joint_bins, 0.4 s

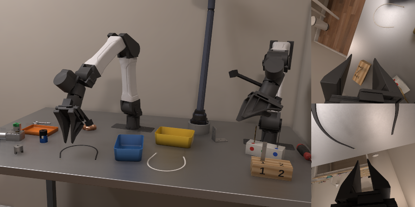R joints -19 6 120 13 70 -17, 456 -391 64, 69 12 -71, -11 99 6, 23. L joints 9 -28 127 47 77 113, 335 177 181, 51 -31 -80, -86 -24 -45, 60. Camera 1321 158 434, -94 -26 -23, -28 96 3

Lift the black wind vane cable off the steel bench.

128 160 109 133 136 110 68 178 149 114 112 154 127 204
